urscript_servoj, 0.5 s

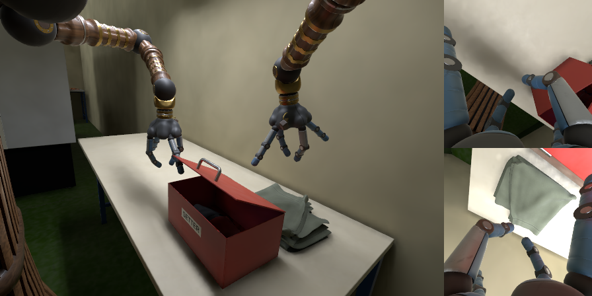R joints 50 105 -114 108 82 -59 -10, 724 -302 274, 24 -7 -97, 33 94 1, 30, tips 0 -25 179, 145 0 158, 0 25 179, -145 0 158. L joints 31 96 -121 133 -108 64 100, 435 77 176, 0 1 -100, 100 -8 0, 30, tips 0 25 179, 146 0 158, 0 -24 179, -145 0 157. Torso joints 453. Base. Camera 55 -698 496, 63 72 -28, 76 -64 6
servoj([0.8748, 1.8287, -1.9814, 1.8770, 1.4268, -1.0309, -0.1804]) # right
rq_move(216) # right
set_thumb([0.000, -0.025, 0.179]) # right
set_index([0.145, 0.000, 0.158]) # right
set_middle([0.000, 0.025, 0.179]) # right
set_ring([-0.145, 0.000, 0.158]) # right
servoj([0.5334, 1.6763, -2.1094, 2.3178, -1.8824, 1.1152, 1.7479]) # left
rq_move(216) # left
set_thumb([0.000, 0.025, 0.179]) # left
set_index([0.146, 0.000, 0.158]) # left
set_middle([0.000, -0.024, 0.179]) # left
set_ring([-0.145, 0.000, 0.157]) # left
set_torso([0.453])
set_base([0.000, 0.000, 0.0000])

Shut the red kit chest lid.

servoj([0.8231, 1.8133, -2.0042, 1.8775, 1.3363, -1.0131, -0.1267]) # right
rq_move(217) # right
set_index([0.146, 0.000, 0.158]) # right
set_ring([-0.146, 0.000, 0.158]) # right
servoj([0.5231, 1.6410, -2.1422, 2.3045, -1.9280, 1.1116, 1.7705]) # left
set_index([0.146, 0.000, 0.157]) # left
set_ring([-0.148, 0.001, 0.156]) # left
